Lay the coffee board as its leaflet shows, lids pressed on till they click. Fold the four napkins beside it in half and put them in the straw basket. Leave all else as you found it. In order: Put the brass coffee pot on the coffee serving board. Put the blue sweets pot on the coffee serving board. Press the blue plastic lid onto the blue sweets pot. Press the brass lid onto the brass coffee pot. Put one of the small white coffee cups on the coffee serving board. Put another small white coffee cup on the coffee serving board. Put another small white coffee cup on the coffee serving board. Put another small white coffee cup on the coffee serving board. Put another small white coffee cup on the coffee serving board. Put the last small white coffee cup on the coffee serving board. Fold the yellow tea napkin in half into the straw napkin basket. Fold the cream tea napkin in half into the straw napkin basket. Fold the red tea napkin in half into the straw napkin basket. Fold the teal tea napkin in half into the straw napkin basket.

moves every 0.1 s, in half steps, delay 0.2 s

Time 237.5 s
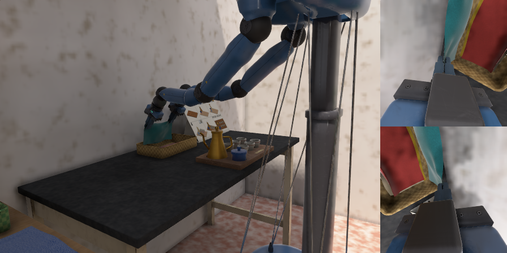C510 R466570709455583534434444550002e565518654 L436570670455582534566557451006e516516590

R520522483496502495500 L518524487496502495500
R523522484496500495500 L520524483495500494500
R523522484495500496500 L521522485495500494500
R521522485494502495500 L523522484496502495500
R521522485496502495500 L521520485496502495500
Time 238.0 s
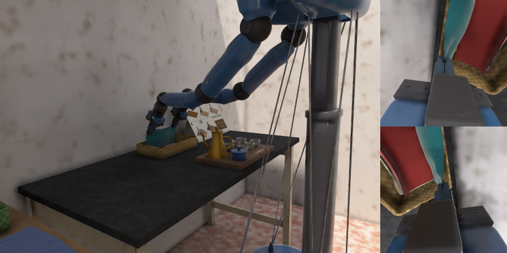C510 R471578705459586531432448552002e568522652 L440579667458585532568553449006e517518589

R520522483496502495500 L521522485495502494500
R521522485496502495500 L521520485495502494500
R521522485496500495500 L520520483496500495500
R523522484496500495500 L521522485496500495500
R521522485496502495500 L521522485495502494500
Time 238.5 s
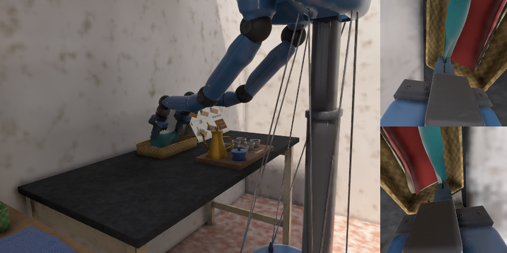C510 R477584701464589528431454555002e571525650 L446585663464588529570547446006e519521586

R521522485496502495500 L521520485495502494500
R521524485495500494500 L520522483496500495500
R521522485495500494500 L520522483495500496500
R521518485495502494500 L521516485494502495500
R522516482495502494500 L521512485494502492500
